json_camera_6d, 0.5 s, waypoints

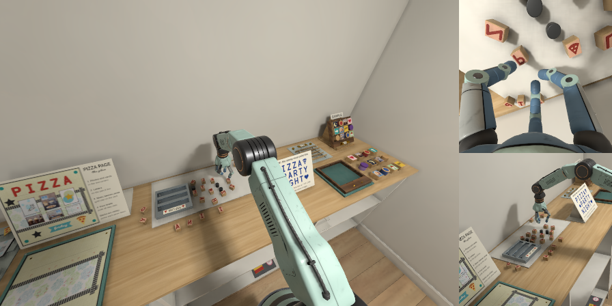R -33 118 931, 3 73 69, -75 -44 50, 31, tips 0 -43 147, 11 7 146, -12 7 146. Base. Camera 736, 0 -79 -62
{"arm": {"position": [-0.033, 0.118, 0.931], "rotation": [-0.663, 0.526, -0.533, -0.748, -0.440, 0.496], "gripper": 0.031, "thumb": [0.000, -0.043, 0.147], "index": [0.011, 0.007, 0.146], "middle": [-0.012, 0.007, 0.146]}, "base": [0.000, 0.000, 0.000]}

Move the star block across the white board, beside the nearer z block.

{"arm": {"position": [-0.031, 0.060, 1.010], "rotation": [0.177, 0.840, -0.513, -0.976, 0.083, -0.201], "gripper": 0.031, "thumb": [0.000, -0.043, 0.147], "index": [0.011, 0.007, 0.146], "middle": [-0.012, 0.008, 0.146]}, "base": [0.000, 0.000, 0.000]}
